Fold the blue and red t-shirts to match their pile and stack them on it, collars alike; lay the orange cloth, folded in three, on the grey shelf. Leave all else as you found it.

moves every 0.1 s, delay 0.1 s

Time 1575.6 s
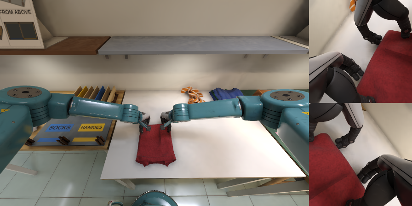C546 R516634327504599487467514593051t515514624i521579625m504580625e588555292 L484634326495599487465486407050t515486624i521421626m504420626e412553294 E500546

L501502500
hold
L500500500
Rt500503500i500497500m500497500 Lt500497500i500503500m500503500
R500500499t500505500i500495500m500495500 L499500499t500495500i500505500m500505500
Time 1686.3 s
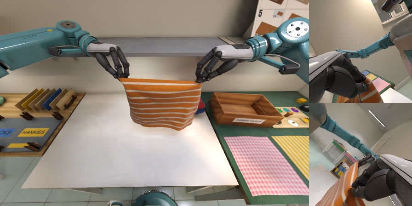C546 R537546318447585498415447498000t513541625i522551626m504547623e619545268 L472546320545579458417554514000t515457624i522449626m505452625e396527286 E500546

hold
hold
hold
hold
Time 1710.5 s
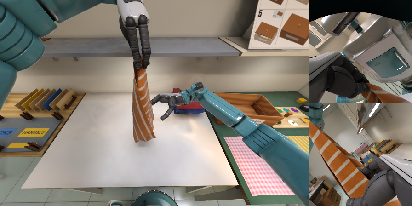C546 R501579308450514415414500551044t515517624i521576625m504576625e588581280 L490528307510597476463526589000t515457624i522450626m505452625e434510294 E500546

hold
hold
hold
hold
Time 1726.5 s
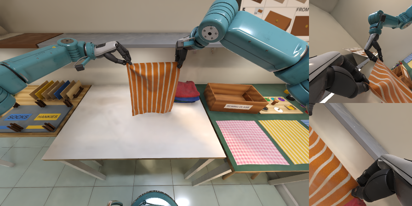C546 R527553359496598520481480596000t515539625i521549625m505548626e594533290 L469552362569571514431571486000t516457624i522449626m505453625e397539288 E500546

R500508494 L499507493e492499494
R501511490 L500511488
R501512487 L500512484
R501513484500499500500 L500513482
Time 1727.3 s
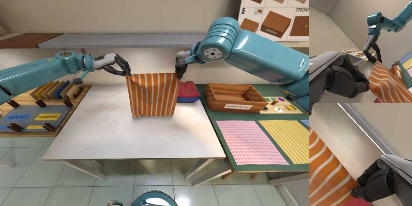C546 R527562347496598518479481596000t515539625i521549625m505548626e600538287 L469561349570571513431571487000t516457624i522449626m505453625e387542280 E500546

R501511481 L500512481499502500500
R500513482497498499500e506501496 L500513482499502500500
R500514483496498499500 L499513482500502500500
R500514484496498499500 L499514483500502500500
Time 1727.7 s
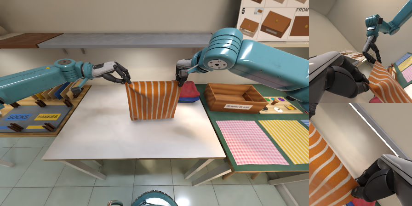C546 R527567339497599514475485596000t515539625i521549625m505548626e603539285 L469567341570571511430571489000t516457624i522449626m505453625e383544276 E500546

R500515484496498499500 L500515484500502500500
R500515485496498499500 L500516484500502500500
R500516485495498499500 L500516484500502500500
R500516485496498499500 L499516484500502500500
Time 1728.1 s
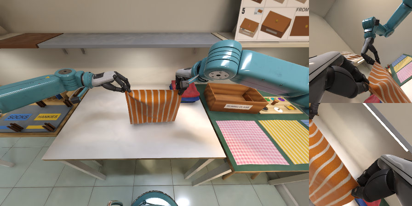C546 R527574332498600508472491596000t515539625i521549625m505548626e604542284 L469573334570570509430571491000t515457624i522449626m505453625e380547272 E500546

R500515485496498499500 L500515484500502500500
R500515485496499499500 L500515485
R500516485496498498500 L500516485500501500500
R500516485496498498500 L499516484
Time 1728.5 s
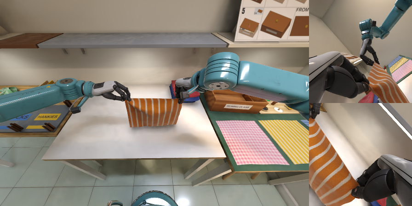C546 R527580326499600503470497595000t515539625i521549625m505548626e605545283 L469580327571570508430571492000t515457624i522449626m505453625e378550268 E500546

R500516485496498499500 L499515484500501500500
R500515485496498499500 L500515485500502501500
R500516485496498499500 L500516485
R500516485497499499500 L500517485499501500500
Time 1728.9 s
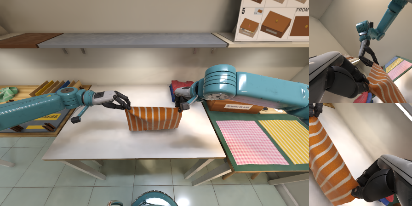C546 R526587319501600497467503594000t515540625i521549625m505548626e606548282 L469587321570571507429571494000t515457624i522449626m505453625e376553265 E500546

R500516485498499499500e503504497 L499516485
R500516485 L499516485500501500500
R500516485 L500516485
R501517485 L500517485500501500500
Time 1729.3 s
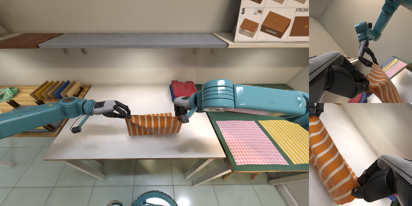C546 R526594312502600496467505594000t515540625i521549625m505548626e607551281 L469594314571571506430571494000t516457624i522449626m505453625e375556262 E500546

R501517485 L500517485500502500500
R500517485 L500517486
R500517485 L499517486500501500500
R500517486 L499517486500501500500
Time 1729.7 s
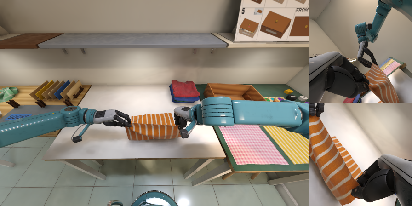C546 R526602306502600495467505594000t515540625i521549625m505548626e607555279 L469602308571570505430571496000t516457624i522449626m505453625e374559259 E500546

R500517485 L500516486
R500517485 L500516486500501501500
R500517485 L500517485500502500500
R500516486 L500517485
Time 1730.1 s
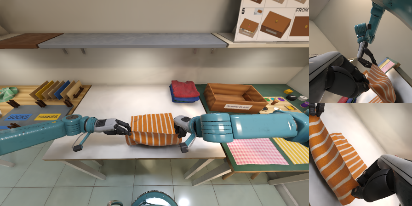C546 R526609300502600495467505594000t515540625i521549625m505548626e608561277 L469609301571570503430571497000t516457624i522449626m505453625e374561257 E500546

R500516486 L499516487500501500500
R500513489e501506498 L499513489
R500509492 L500509492
R500504496 L500504496
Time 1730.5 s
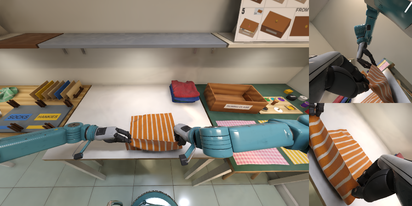C546 R526614295502600496467505594000t515540625i521549625m505548626e608563276 L469614297571570503430571498000t516457624i522449626m505453625e373564255 E500546

hold
hold
hold
R500500504499500500500 L500501503
R500500508498501500500 L500501505
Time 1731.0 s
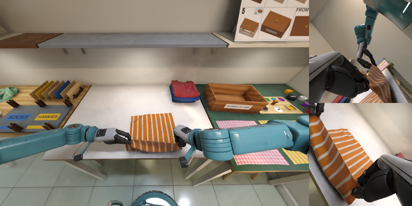C546 R526615295502600495467505594000t515540625i521549625m505548626e608564276 L469614296571570503430571498000t516457624i522449626m505453625e374564255 E500546

R500501512497502499500 L499502507500501500500
R500501515496502498500 L499503508
R499501516496502499500 L499504509
R499501516496502499500 L499504510
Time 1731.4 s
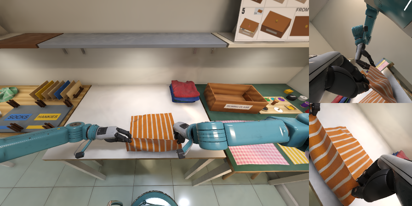C546 R526615300503599490469510595000t515540625i521549625m505548626e606562278 L469616299571570502430571498000t516457624i522449626m505453625e375565257 E500546

R499502516496502499500 L499504511
R499503516496503499500 L499505511
R499504515496503499500 L500506511500499501500e505501509
R499505515496503499500 L500506511
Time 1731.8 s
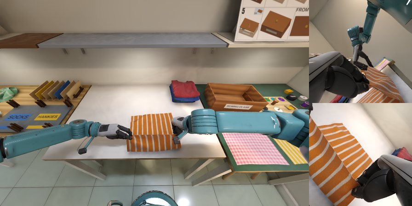C546 R526616306504599484473517595000t515540625i521549625m505548626e603562281 L468618304571570502430571498000t516457624i522449626m505453625e377566261 E500546

R499506515496503499500 L499507511500499500500
R499507514497503499500 L499508511500499500500
R499508513497503499500 L499508510500499500500
R499509513496503499500e492498506 L499508510500499500500
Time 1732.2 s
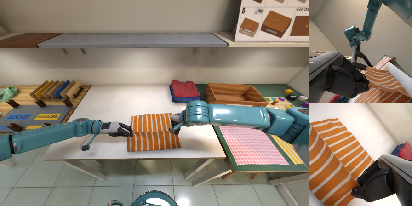C546 R525619312505597478478523595000t515540625i521549625m505548626e600562283 L468621309571571503429571497000t516457624i522449626m505453625e380568263 E500546

R500510513496502499500e492499505 L499509510
R500510511497502499500 L500510509500499500500
R500512509497503499500 L500510508
R499513509497503499500 L499510508500499500500
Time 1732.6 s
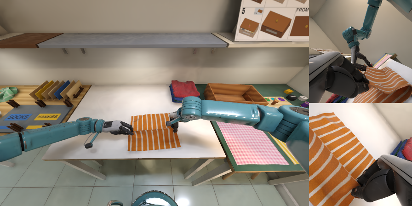C546 R525623317505596472482528594000t515540625i521549625m505548626e597563285 L468625313571570504430571496000t516457624i522449626m505453625e383571266 E500546

R499513509497502499500 L499511508
R500513509498502500500 L499511507
R500513507498502500500 L499512506500499501500
R500513506498502500500 L500511505
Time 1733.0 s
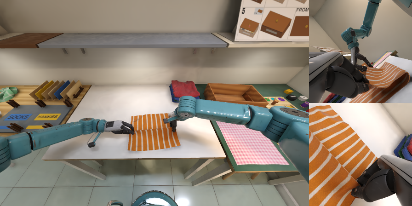C546 R525629321505595468485532593000t515540625i521549625m505548626e594566285 L468629316571570504430571496000t516457624i522449626m505453625e386574267 E500546

R499511505499502500500 L499509503
R499508503 L500506502
R500504501500501500500 L500503501
hold
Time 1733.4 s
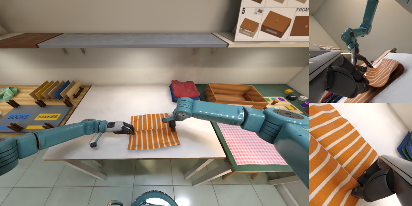C546 R525633323504594466487534593000t515540625i521549625m505548626e592567286 L468633317570571504429571495000t516457624i522449626m505453625e388575268 E500546

hold
R500499501 L499500500
Rt503526488i498484492m500493495 L498499501t503478489i497517492m500505496
R500499502t501507496i500501499m499507499 Lt501497497i499500499m499492499
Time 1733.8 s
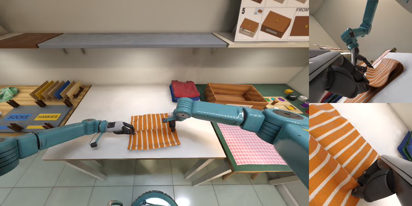C546 R525633323504594466488534593000t515540625i521549625m504548626e592567286 L467633318570571505429571495000t516457624i522449626m504453625e388575268 E500546

R500499502t500488499i500517500m500517500 L498498501t499516501i499486500m499478502
R500498503t500483500i499518501m500522501 L496497501t499520501i500482500m500482501
R500498503t500480501i499520499m501518500 L495497501t500522501i498481499m501484500
R500498504t500489501i500510500m500509500 L495497501t500511500i499490499m501493499
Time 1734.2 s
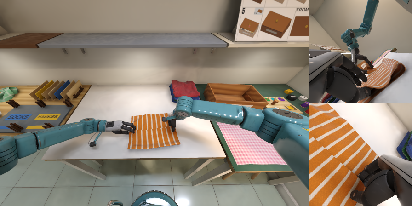C546 R525632324504594466488534593026t515526624i521567626m504568626e592567286 L466632318570571505429570495026t515474624i522433626m504433626e387574268 E500546

R500498505t500497500i500503499 L495497501t500503500
R500498505m500499500 L494497501i500501500m500499500
R500498506i500499500m500499500 L493498501
R500498507 L492498501t500499500
